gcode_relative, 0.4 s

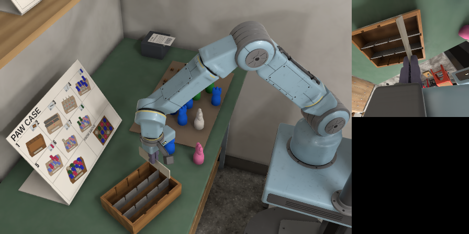R 531 272 945, 0 0 -100, -43 -90 0, 2. Base. Camera 202 998 1866, 24 -69 -68, -94 -34 1

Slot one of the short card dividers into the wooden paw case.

G91 G1 X-0.8 Y16.9 Z-35.7 A-0.2 B0.1 C1.9 S0.0
